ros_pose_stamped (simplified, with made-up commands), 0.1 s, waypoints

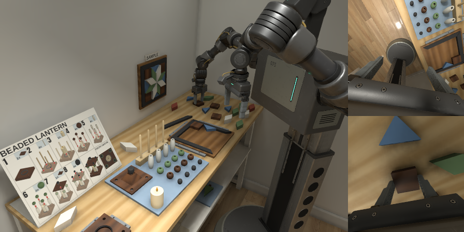R 148 -733 26, 0 0 -100, -92 -38 0, 58. L 316 -19 333, 0 0 -100, 0 -100 0, 110. Base. Camera 838 773 779, -28 -84 -47, -95 31 3
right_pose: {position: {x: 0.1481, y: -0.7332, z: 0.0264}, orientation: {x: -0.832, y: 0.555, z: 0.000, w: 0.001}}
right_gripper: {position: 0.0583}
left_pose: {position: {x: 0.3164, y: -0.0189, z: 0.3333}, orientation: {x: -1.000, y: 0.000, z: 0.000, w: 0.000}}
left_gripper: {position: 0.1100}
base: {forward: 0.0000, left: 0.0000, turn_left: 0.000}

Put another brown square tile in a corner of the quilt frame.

right_pose: {position: {x: 0.1484, y: -0.7328, z: 0.0327}, orientation: {x: -0.832, y: 0.554, z: -0.001, w: 0.000}}
right_gripper: {position: 0.0484}
left_pose: {position: {x: 0.3161, y: -0.0189, z: 0.3330}, orientation: {x: -1.000, y: 0.000, z: 0.000, w: 0.000}}
base: {forward: 0.0000, left: 0.0000, turn_left: -0.001}
